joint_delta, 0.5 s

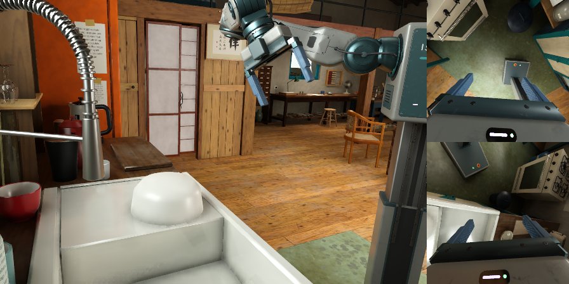R joints 4 104 113 -51 70 -140, 458 -420 1334, 14 48 -86, 34 80 50, 110. L joints -11 147 119 139 -55 19, 453 377 1351, 0 0 -100, 0 -100 0, 110. Torso joints 924. Camera 1143 -341 1373, -92 -32 -24, -33 94 4

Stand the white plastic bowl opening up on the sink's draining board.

R411350416583250611500 L500499500499500500500
